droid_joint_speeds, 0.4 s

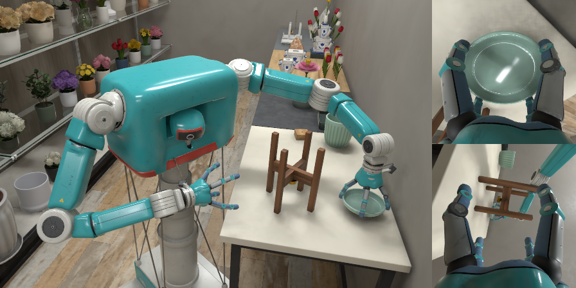R joints 11 38 -44 128 86 -29 -13, 290 -8 123, 14 99 -8, 60 -2 80, 126, tips 0 -72 123, 72 0 123, 0 72 123, -72 0 123. L joints 69 53 -72 65 -94 78 50, 569 362 42, 1 1 -100, 91 41 1, 126, tips 0 73 123, 72 0 122, 0 -70 122, -72 0 122. Torso joints 412. Base. Camera 935 -629 763, -65 58 -48, 66 75 1

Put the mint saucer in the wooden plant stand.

[0.64, 0.14, -0.03, 0.04, -0.19, -0.48, -0.05, 0.00, 0.000, 0.004, 0.001, 0.000, 0.000, 0.000, 0.000, 0.000, 0.000, 0.000, 0.000, 0.000, 0.14, 0.40, 0.13, 0.65, 0.04, 0.11, 0.19, 0.09, 0.000, 0.002, -0.002, -0.003, 0.003, 0.000, 0.000, 0.000, 0.000, 0.000, 0.003, 0.000, 0.000, 0.000, 0.000, 0.000]
